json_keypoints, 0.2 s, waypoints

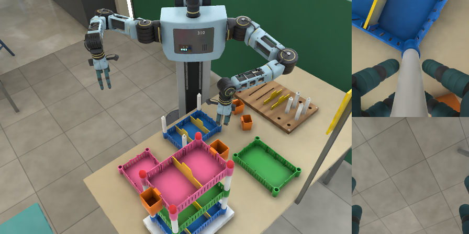R 232 -450 200, 0 0 -100, 98 22 0, 112, tips 19 -66 131, 19 66 131, -19 66 131, -19 -66 131. L 410 139 56, 2 1 -100, -94 33 -1, 23, tips 18 20 130, 19 -19 130, -19 -10 128, -19 11 127. Base. Camera 1372 -20 1144, -67 -5 -74, -2 100 -5
{"right": {"points": [232.2, -450.4, 320.5, 167.9, -464.5, 200.4, 296.5, -436.0, 200.5], "thumb": [18.6, -65.9, 131.1], "index": [18.6, 65.7, 131.2], "middle": [-18.6, 65.7, 131.2], "ring": [-18.6, -65.7, 131.2]}, "left": {"points": [407.7, 137.7, 176.1, 389.4, 146.4, 55.9, 430.0, 132.2, 56.4], "thumb": [18.4, 19.8, 130.1], "index": [18.6, -19.4, 130.0], "middle": [-18.6, -9.6, 127.5], "ring": [-18.6, 11.0, 127.4]}, "base": [0.0, 0.0, 0.000]}

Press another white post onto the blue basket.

{"right": {"points": [232.2, -450.4, 320.5, 168.0, -464.5, 200.4, 296.6, -436.0, 200.6]}, "left": {"points": [408.0, 137.3, 197.8, 386.0, 147.8, 77.6, 434.1, 131.0, 78.1], "thumb": [18.4, 24.4, 130.6], "index": [18.6, -24.3, 130.5], "middle": [-18.6, -22.0, 130.7], "ring": [-18.6, 22.3, 130.5]}, "base": [0.1, 0.0, 0.000]}
